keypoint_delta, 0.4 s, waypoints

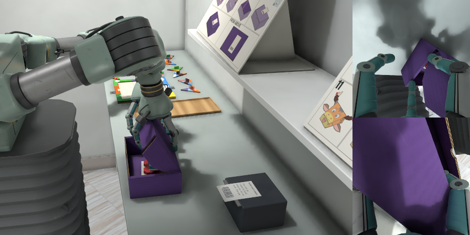R -38 532 927, 14 99 2, -63 7 77, 93, tips 0 -54 147, 47 28 147, -47 27 147. L -86 557 1039, 6 92 -39, 93 -19 -31, 82, tips 0 48 147, 41 -24 147, -45 -23 147. Base. Camera 1386, 0 44 90, 100 -1 0

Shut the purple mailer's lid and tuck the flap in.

R490471492478508503481497494t500501500i500499499m500500500 L498510496489506512517500503t500500500i500500500m512497502 B500500500
